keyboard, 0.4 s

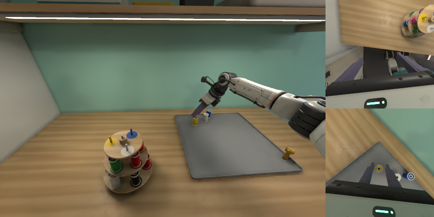R 198 387 614, -33 88 33, 71 0 71, 42. L -355 175 100, 0 100 0, 94 0 34, 128. Base. Head -20 30. Camera 472, 0 50 87, 100 0 0

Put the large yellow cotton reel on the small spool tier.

R> f29
